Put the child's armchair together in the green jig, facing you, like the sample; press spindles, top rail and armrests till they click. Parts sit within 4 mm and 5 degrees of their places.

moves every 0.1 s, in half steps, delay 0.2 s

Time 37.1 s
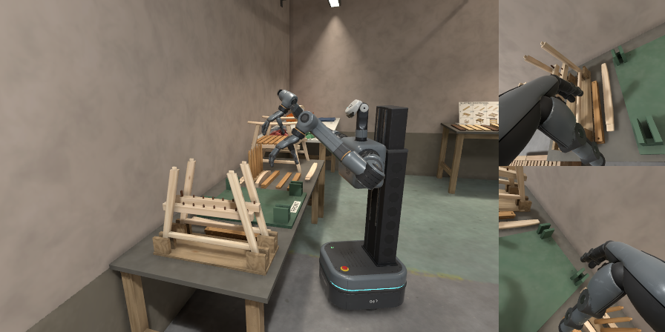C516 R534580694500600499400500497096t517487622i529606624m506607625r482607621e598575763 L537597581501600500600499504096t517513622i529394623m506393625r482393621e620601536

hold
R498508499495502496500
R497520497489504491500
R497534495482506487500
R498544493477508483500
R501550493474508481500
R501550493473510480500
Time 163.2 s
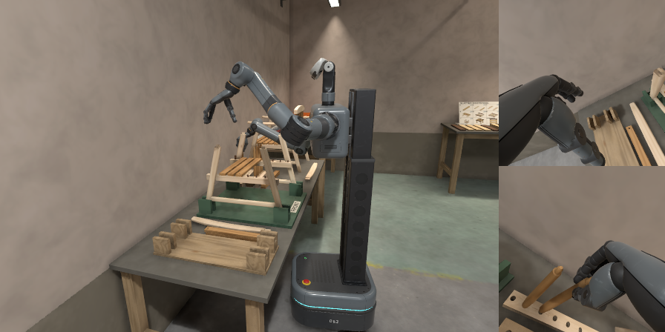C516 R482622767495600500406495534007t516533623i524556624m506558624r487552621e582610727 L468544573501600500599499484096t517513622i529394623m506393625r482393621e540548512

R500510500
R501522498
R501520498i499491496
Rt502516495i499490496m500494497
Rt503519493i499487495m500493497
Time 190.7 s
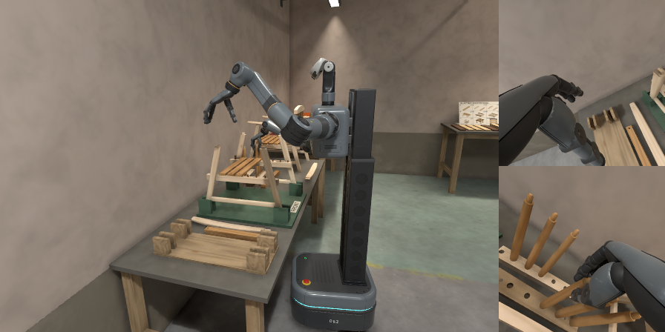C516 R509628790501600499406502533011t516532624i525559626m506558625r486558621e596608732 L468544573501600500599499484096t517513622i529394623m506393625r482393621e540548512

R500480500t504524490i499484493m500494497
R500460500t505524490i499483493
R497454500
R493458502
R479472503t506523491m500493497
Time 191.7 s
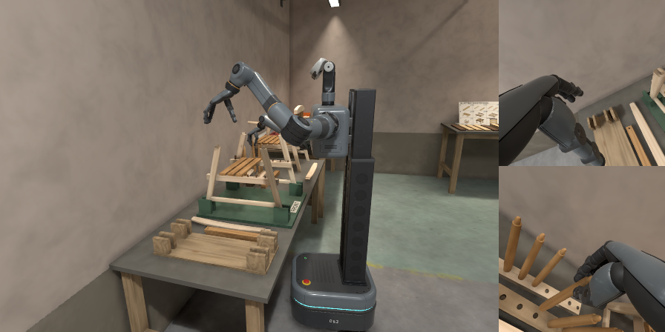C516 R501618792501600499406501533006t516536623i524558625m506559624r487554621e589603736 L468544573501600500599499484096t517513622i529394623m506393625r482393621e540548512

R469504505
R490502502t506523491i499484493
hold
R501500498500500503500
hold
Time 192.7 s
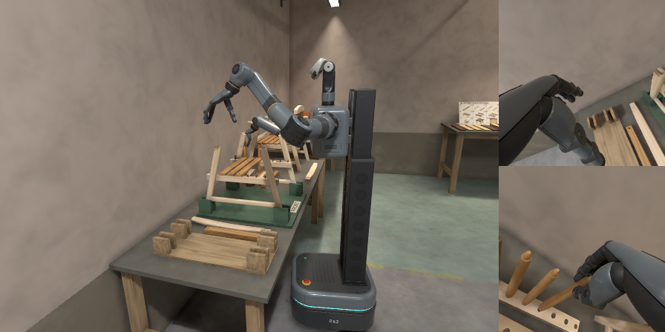C516 R490620794499600500406499533006t517536623i525558625m506559624r487554621e581600736 L467544573501600500599499484096t517513622i529394623m506393625r482393621e540548512

hold
hold
hold
hold
R503500500
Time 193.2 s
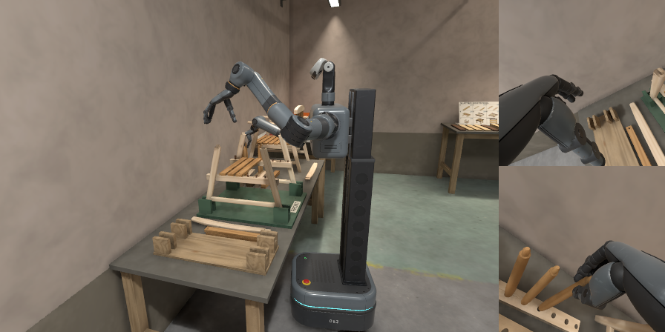C516 R489622795499600500406499533006t517536623i525558625m506559624r487554621e580600736 L467544573501600500599499484096t517513622i529394623m506393625r482393621e540548512

R503502500
R501508498
R501514498
hold
R500504500
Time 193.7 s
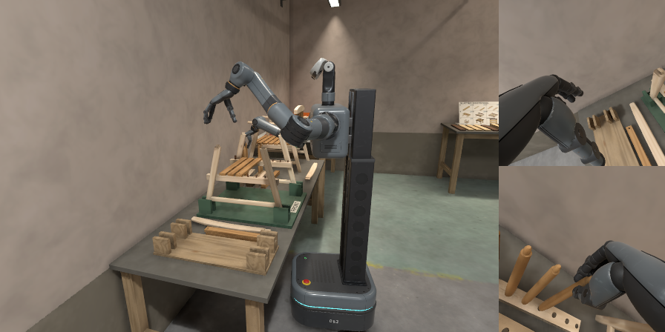C516 R490623794499600500406499533006t517536623i525558625m506559624r487554621e581600736 L468544573501600500599499484096t517513622i529394623m506393625r482393621e540548512

hold
hold
R503502497t505526488i498481491m500491496
R502506494502500501500t506531485i498478490m500490495
R503508497t506532484i498477489
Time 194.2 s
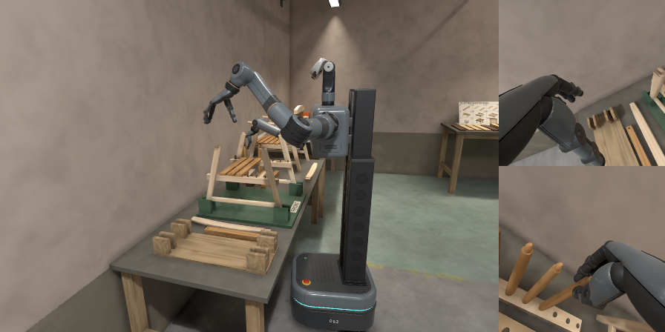C516 R490625794499600500406499533006t517536623i524558625m506559624r487554621e581601736 L468544573501600500599499484096t517513622i529394623m506393625r482393621e540548512

R501508498m500489495
R500512500
R500516500
R501516498
R503520500501500498500
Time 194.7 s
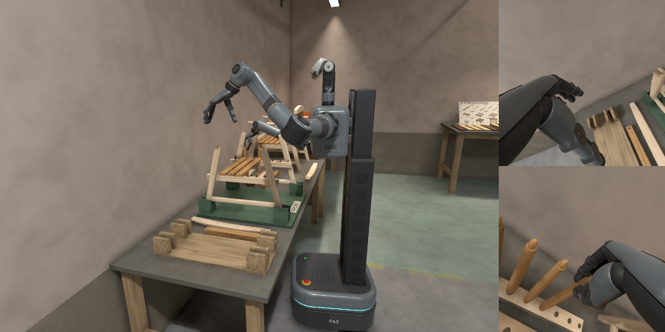C516 R490627794498600501406498533006t516536622i524558625m506559624r487554621e582602735 L468544573501600500599499484096t517513622i529394623m506393625r482393621e540548512

R502526501
R502532501
hold
Rt505533483i498478490m500491496
R502518501
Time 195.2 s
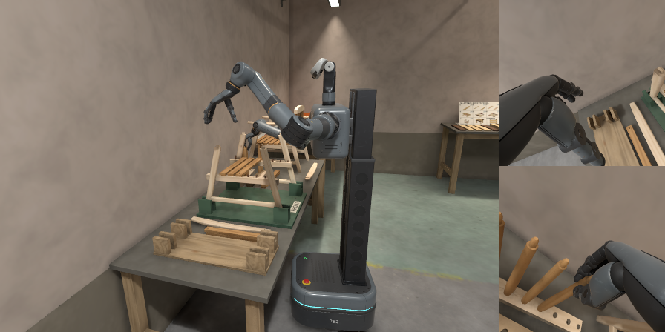C516 R490628794497600503406496533005t516537622i524558625m506560623r487554621e582603734 L468544572501600500599500484096t517513622i529394623m506393625r482393621e540548512

R500506500
R500504500
hold
R503504500
hold
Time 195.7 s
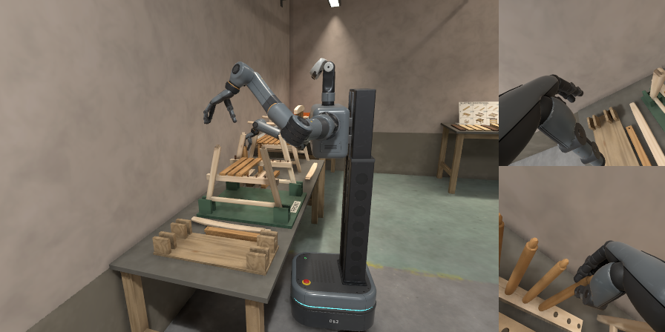C516 R490627794498600502406498533005t514538622i524558625m506561624r487554621e582603734 L467544573501600500599499484096t517513622i529394623m506393625r482393621e540548512

Rt509536479i498476488m500487494
R500510500t510539476i498474487m500486494
R500516500t511540476m500485494
R501522498i498474486
R503528500m500485493
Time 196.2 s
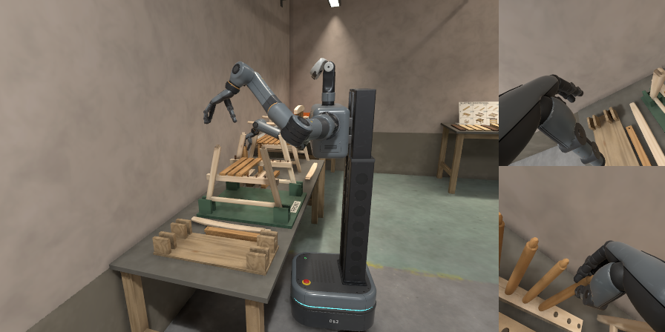C516 R490627794498600502406497533005t514538622i524557624m506562624r487554621e582603734 L468544573501600500599499484096t517513622i529394623m506393625r482393621e540548512

R502536501
R502542501
R503546500498500496500t510540475m500486494
R502552501
hold
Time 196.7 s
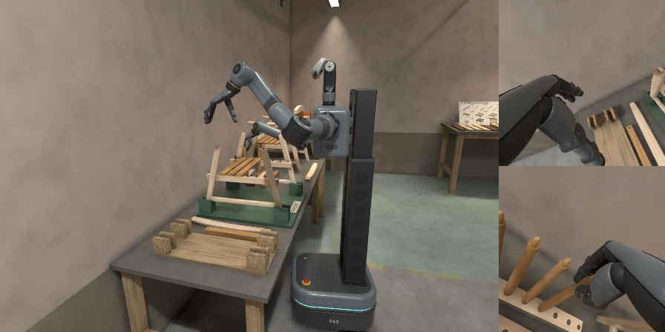C516 R490628793496600503406495533004t513538621i524557624m506562624r487554621e583603734 L468544572500600500599500484096t517513622i529394623m506393625r482393621e540548512

R503546503t511538477i498474487m500484494
R503520505e495504496
R503498505
R500494506
hold
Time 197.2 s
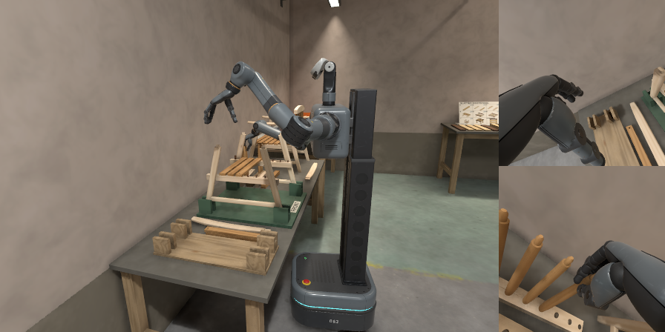C516 R490629793497600503406496533002t512541620i524555624m506566625r487554621e583604733 L468544572501600500599500484096t517513622i529394623m506393625r482393621e540548512

hold
Rt511533480i499489494m500477490r500498500
Rt509528486i500494498m500478492
Rt507522490i500495498m500483494r500499500
Rt502508497i500498499m500494499r500501500
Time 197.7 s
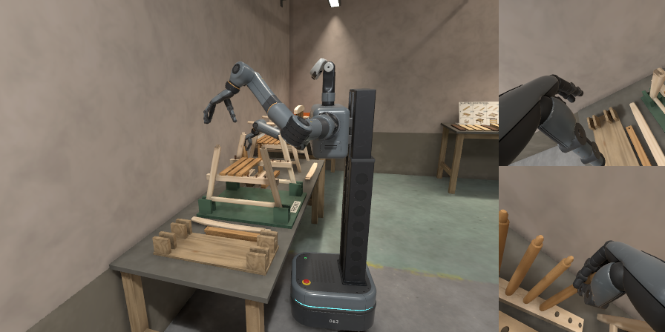C516 R490628794498600503406498533000t512543620i523546620m506567626r487553621e582604734 L468544573501600500599499484096t517513622i529394623m506393625r482393621e540548513

Rt500500499i500499499m500500499r500502500
Rt500499499i500500499m500501500r500503500
Rt500499499i500501499m500501499r500503500
Rt501498500i500502500m500501500r500504500
Rt501493501i501510501m500504499r499508500
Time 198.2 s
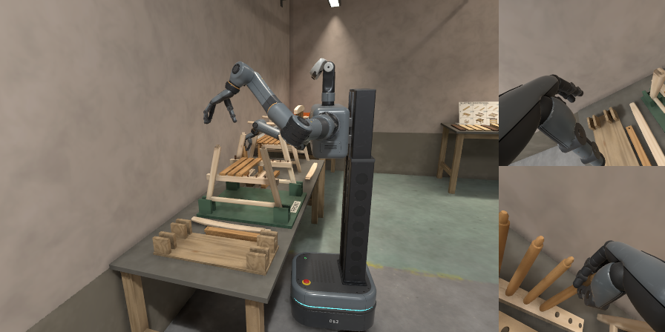C516 R490628794498600502406498533001t511541620i524547621m506570626r487555621e582603734 L467544573501600500599499484096t517513622i529394623m506393625r482393621e540548513

Rt503485502i502523503m500509498r499515500
Rt504485503i503528503m500508499
Rt504487502i502523502m500503499r499510500
Rt503493502i501507502m500497500
Ri500498501m500495500
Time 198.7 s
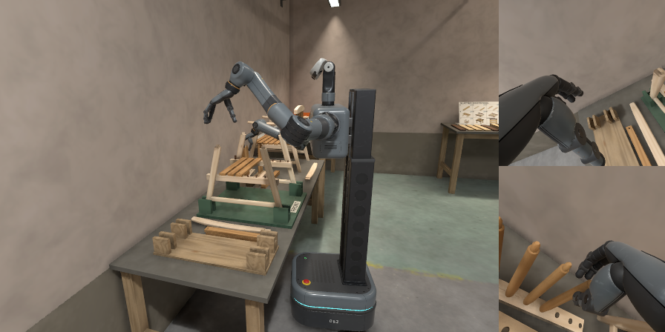C516 R490628794498600502406498533032t514526622i526571623m506578625r485570621e582603734 L468544573501600500599499484096t517513622i529394623m506393625r482393621e540548513

Rm500495500
hold
R500496500
R500480500
R500460500
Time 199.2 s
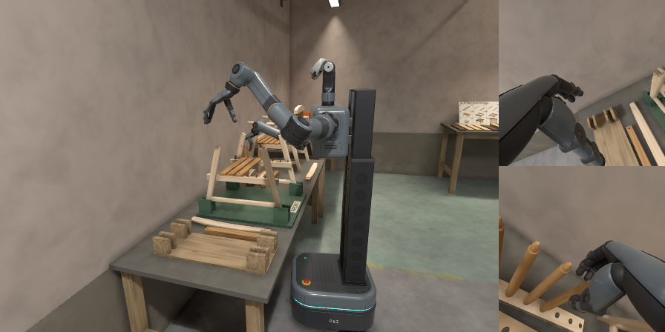C516 R490628794498600502406498533035t516521624i526573625m506572625r485573621e582603734 L468544573501600500599499484096t517513622i529394623m506393625r482393621e540548513

R503446500
R504442501
R512450505
R523462509
R540474515498500499500
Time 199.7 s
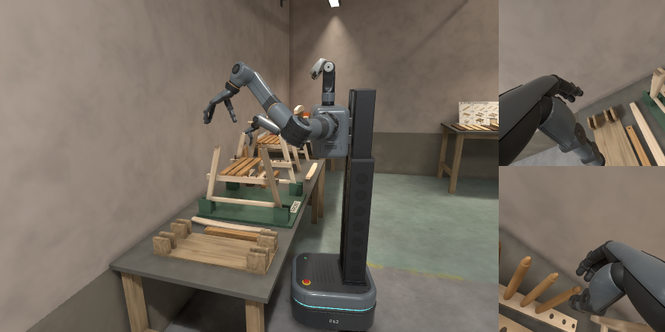C516 R491616794498600502406498533035t516521624i526572625m506572625r485573621e581600736 L468544573501600500599499484096t517513622i529394623m506393625r482393621e540548513

R553488521497500497500
R566500527497500497500
R572508532495500496500
R565514529
R552516523497500497500
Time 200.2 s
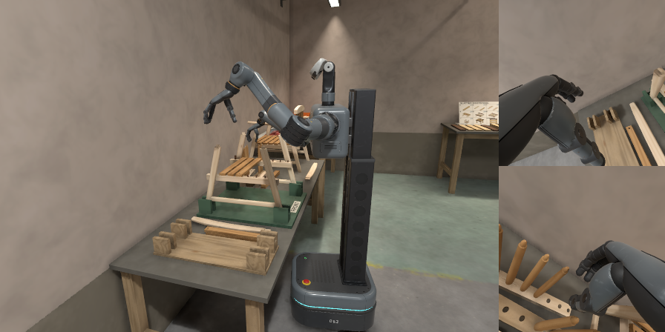C516 R504612799500600500406500533035t516521624i526572625m506572625r485573621e587599739 L468544573501600500599499484096t517513622i529394623m506393625r482393621e540548513

R528512513
R509504505
hold
hold
hold
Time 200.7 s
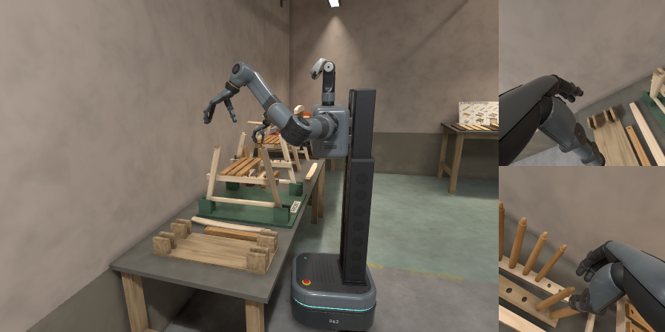C516 R513615803501600498406502533035t516521624i526572625m506572625r485573621e593600739 L468544573501600500599499484096t517513622i529394623m506393625r482393621e540548513

R501516498
R501534498
R500544500
R500546500
R500544500503500500500
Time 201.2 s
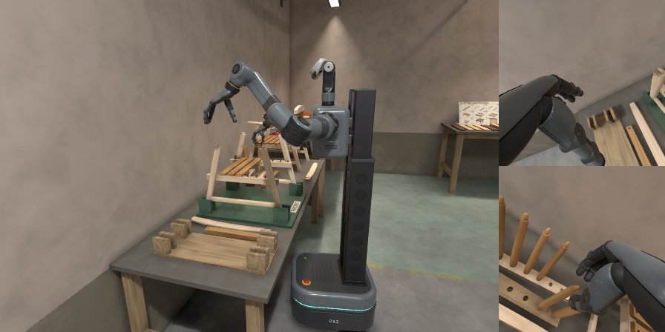C516 R513619803501600498406502533035t516521624i526572625m506572625r485573621e593601738 L468544573501600500599499484096t517513622i529394623m506393625r482393621e540548513

R500538500
R500520500
hold
hold
Rt500503500i500497500m500497500r500497500
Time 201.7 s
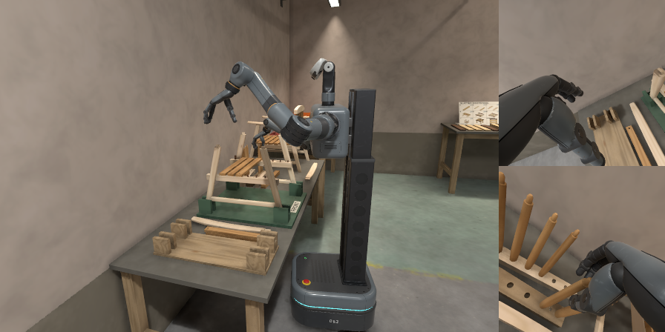C516 R513628803502600499406502533035t516521624i526572625m506572625r485573621e594604736 L468544573501600500599499484096t517513622i529394623m506393625r482393621e540548512

Rt500505500i500495500m500495500r500495500
Rt500505500m500495500
Rt500505500i500495500m500495500r500495500
Rt500505500i500495500m500495500r500495500
Rt500505500i500495500m500495500r500495500
Rt500505500i500495500m500495500r500495500
Rt500505500i500495500m500495500r500495500
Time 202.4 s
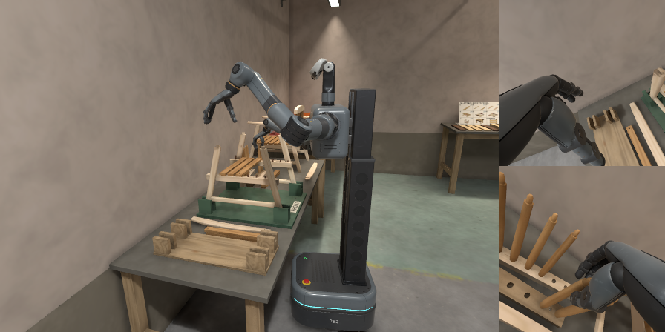C516 R513628803501600499406502533021t516528624i525566625m506565625r486566621e594604736 L468544573501600500599499484096t517513622i529394623m506393625r482393621e540548513

Rt500505500i500495500m500495500r500495500
Rt500502500i500499500m500499500r501494500
Rt501509497i500495498m500499499
R500502500t502516494i499492497m500498498
R500498500t503518493i499489496m500496498
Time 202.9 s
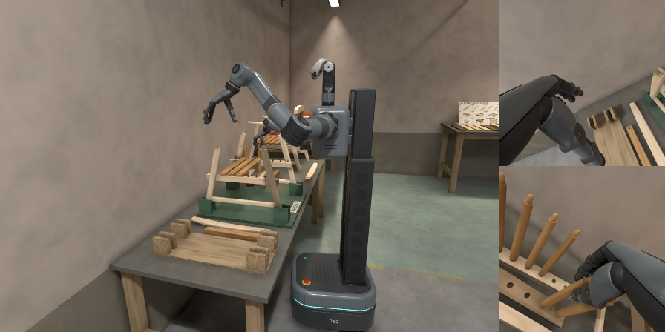C516 R513628803501600499406502533011t516533624i525561625m506559625r486558621e594604736 L468544573501600500599499484096t517513622i529394623m506393625r482393621e540548513

R500480500t503518493i499488496m500495498
R500460500i499488495
R497452500t503519493i499486495m500493497r500499500
R492456501
R479472503t503520492i499485495m500492497
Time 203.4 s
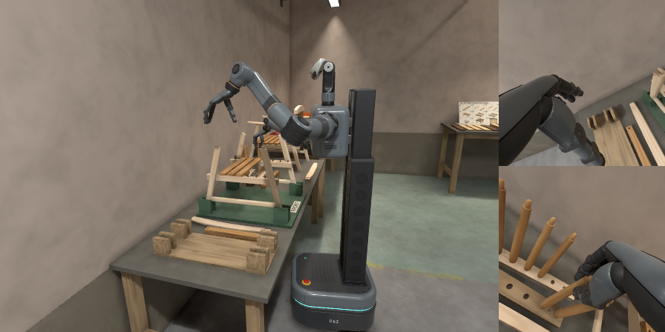C516 R513624803501600499406502533007t516536623i525560625m506559624r487555621e594603737 L467544573501600500599499484096t517513622i529394623m506393625r482393621e540548513

R464490509502500501500t504521492
R446500512m500493497
R436506511500500503500
R436508511502500504500t504523490i499484493m500492496
R445508509t504524490
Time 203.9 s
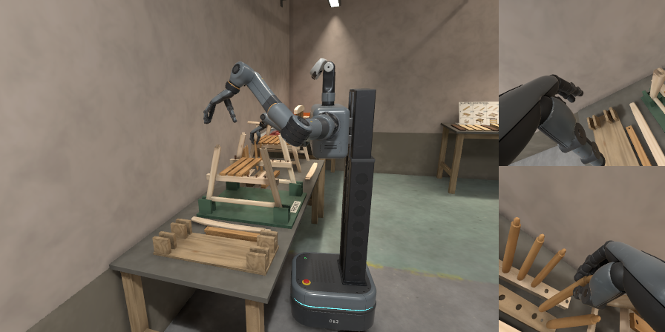C516 R505618805501600500406501533007t516536623i525560625m506559624r487555621e587598739 L468544573501600500599499484096t517513622i529394623m506393625r482393621e540548513

R466506506t504523490
Rt504524490
hold
hold
R503508500500500506500t504521491i499485494m500493497
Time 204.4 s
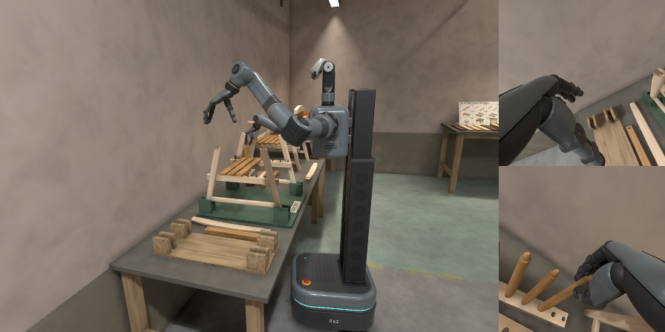C516 R494620807500600501406500533006t516537623i525560624m506559624r487555621e578594740 L467544573501600500599499484096t517513622i529394623m506393625r482393621e540548512

R506514500501500508500t504516495i499488496m500494498
R506512500
Rt503516494
Rt503516494
Rt502515495i499488496m500495498
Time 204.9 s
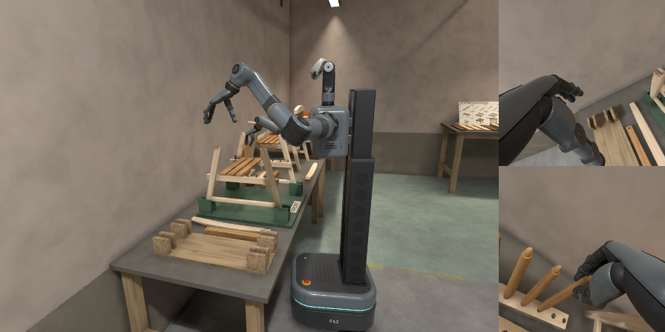C516 R495622807496600501406496533007t517536623i525560625m506559624r487555621e580596739 L467544573501600500599499484096t517513622i529394623m506393625r482393621e540548513

Rt502514495i499489496
R504500501
R507500501
hold
hold
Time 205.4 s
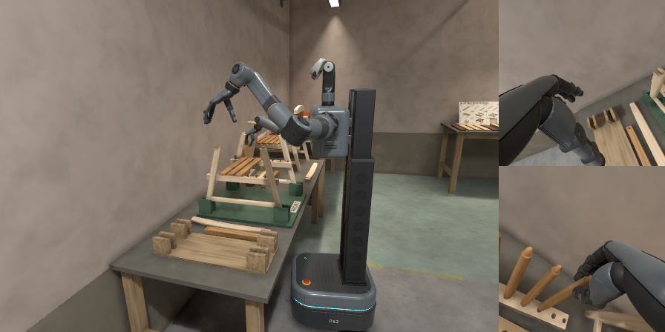C516 R495622807496600501406496533007t516536623i525560625m506559624r487555621e580596739 L467544573501600500599499484096t517513622i529394623m506393625r482393621e540548513

hold
R500504500
R503508500
R503510500
R500510500
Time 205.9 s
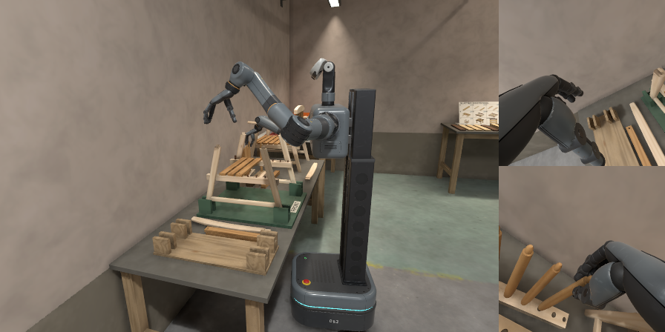C516 R496623807496600501406496533007t516536623i525560625m506559624r487555621e581597739 L467544573501600500599499484096t517513622i529394623m506393625r482393621e540548513

hold
hold
hold
R496502499501500498500t503519493i499487495m500494497
R493506499503500497500t505529487i498481492m500491496
R496510499t505530486i498480491m500490495
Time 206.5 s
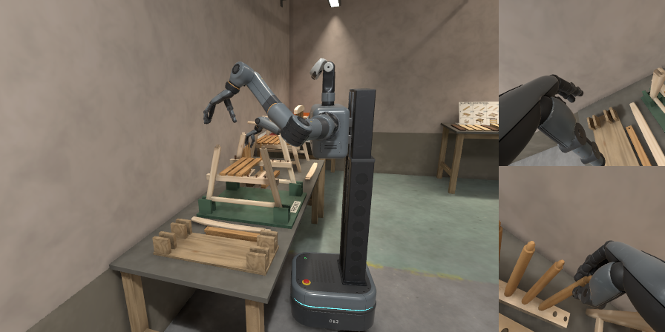C516 R496625807496600501406496533007t516536623i525560625m506559624r487555621e581597739 L467544573501600500599499484096t517513622i529394623m506393625r482393621e540548513

R498510499t505531485i498479491m500489495r500499500
R500512500
R500516500
R501520498t506532484i498477489m500488494r500499500
R503528500t507536481i498475488m500487494
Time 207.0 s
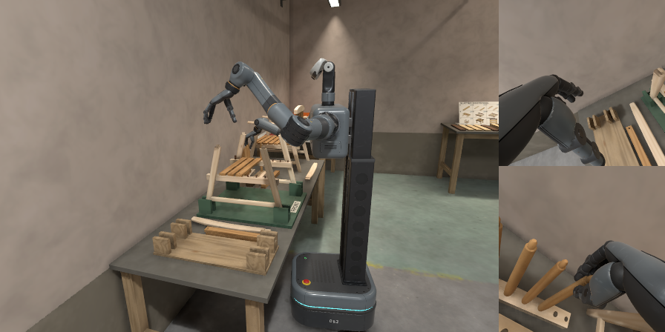C516 R495627807497600502406496533006t516537623i525560625m506559624r487554621e580598738 L468544573501600500599499484096t517513622i529394623m506393625r482393621e540548513

R502534501t508539477i498472486m500485493
R502540501t508541475i498471485m500485492
R502548501t508542474i498473487m500486493
R502554501
R502556501
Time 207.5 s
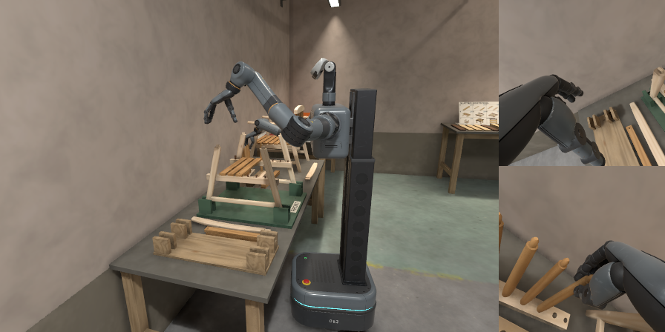C516 R495627807495600504406494533005t515538622i525560624m506559624r487553621e581598738 L468544572500600500599500484096t517513622i529394623m506393625r482393621e540548512

R500550503
R500528503
R500506503
R500502503
R502502501
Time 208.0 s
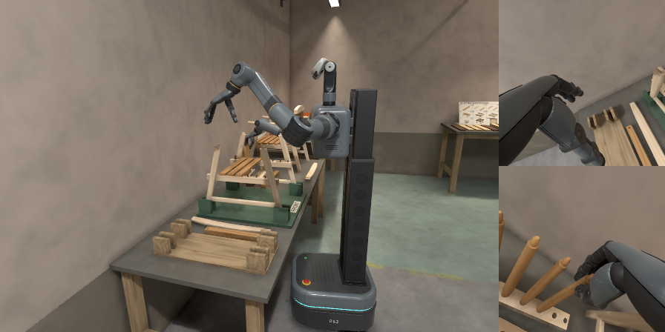C516 R495628807495600504406494533005t514539622i525560625m506560624r487553621e581598738 L468544572500600500599500484096t517513622i529394623m506393625r482393621e540548512

hold
hold
hold
Rt505525489i499484494m500491496
R500502500t500502500i500498500m500499500
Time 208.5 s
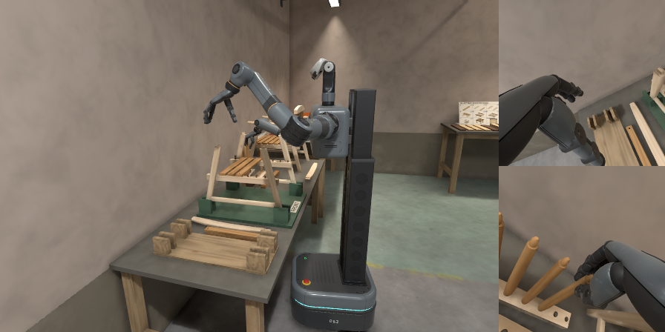C516 R495627807497600502406496533005t514539622i525560625m506560625r487553621e581598738 L468544573501600500599499484096t517513622i529394623m506393625r482393621e540548513

Rt500499500i500501500m500501500r500501500
Rt500499500i500502500m500502500r500502500
Rt500499499i500502500m500503500r500503500
Rt500499499i500502500m500503500r500504500
Rt501491500i501507500m500508500r499510500
Rt503484501i501512499m500510500r499514500
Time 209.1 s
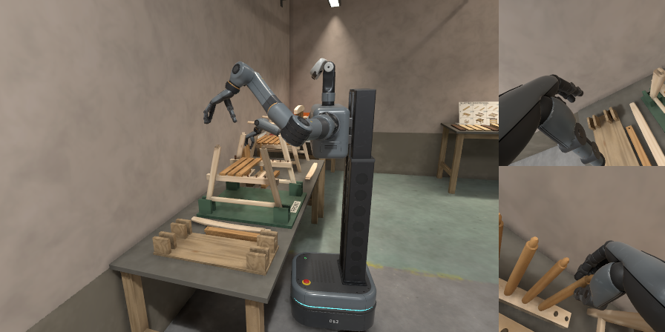C516 R495628807497600502406496533011t514535623i525563625m506562625r487555621e581598738 L468544573501600500599499484096t517513622i529394623m506393625r482393621e540548513

Rt503485501i501508499m500507500r499513500
Rt502493501r499509500
Rm500501500
hold
Rt500501500i500499500
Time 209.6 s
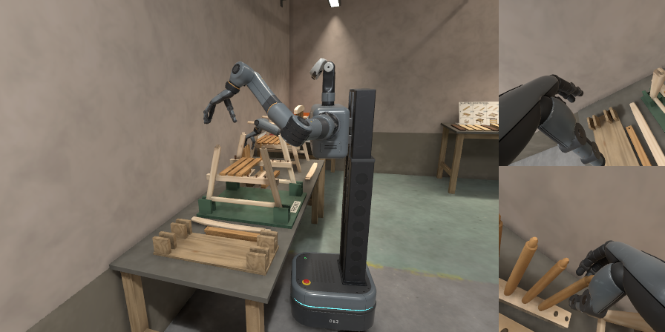C516 R495628807497600502406497533036t517520623i526573624m506572625r485570621e580598738 L468544573501600500599499484096t517513622i529394623m506393625r482393621e540548513

hold
R500490500
R500474500
R500454500
R498436499502500501500
R500424500
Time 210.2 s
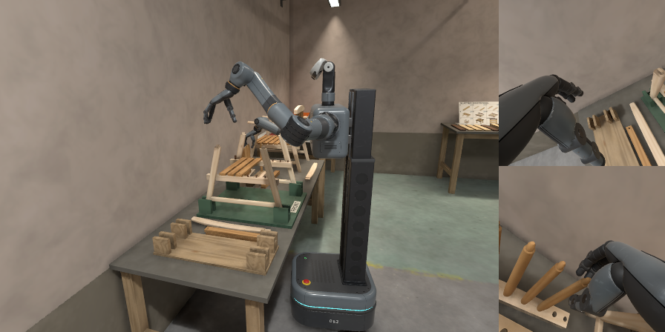C516 R495624807497600502406497533034t517521623i526572624m506572625r485572621e580597739 L467544573501600500599499484096t517513622i529394623m506393625r482393621e540548513

R502418501498502499500
R503424503495502496500
R505434504495500496500
R503456503495500496500
R502480501
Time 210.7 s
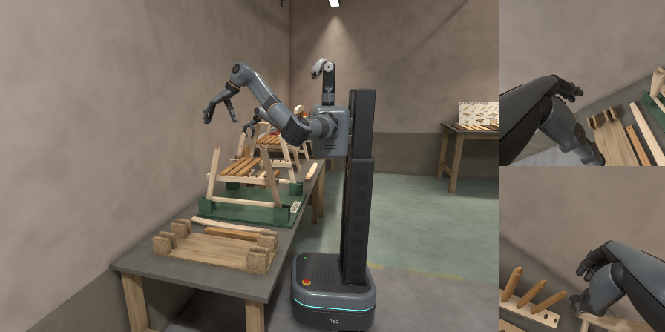C516 R495604807498600501406498534034t517521623i526572624m506572625r485572621e578590742 L468544573501600500599499484096t517513622i529394623m506393625r482393621e540548513

hold
hold
R500500500
Re509498502
R498498499e531484516
R498498499e548468527
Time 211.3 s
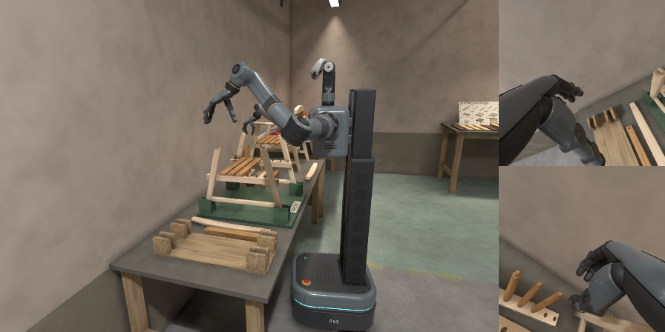C516 R495600808500600500406500534034t517521623i526572624m506572625r485572621e576586744 L468544573501600500599499484096t517513622i529394623m506393625r482393621e540548513

Re551458530
R498498499502498501500e548454527
R497498497e545446525
Re537442521
R500500497e531438519
